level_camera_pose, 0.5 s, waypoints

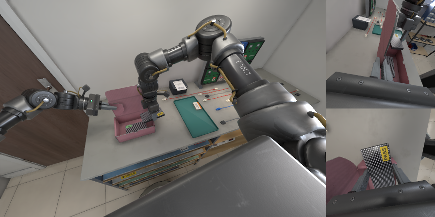R -62 487 380, 0 100 0, 44 0 -90, 63. L -267 445 395, 85 47 24, 27 0 -96, 6. Base. Camera 605, 0 76 65, 100 0 0
R484622345500600500544500410063 L433611349585547524527500404006 B500500500

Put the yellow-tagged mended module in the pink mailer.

R458630338500600500532500405056 L433611349585547524527500404000
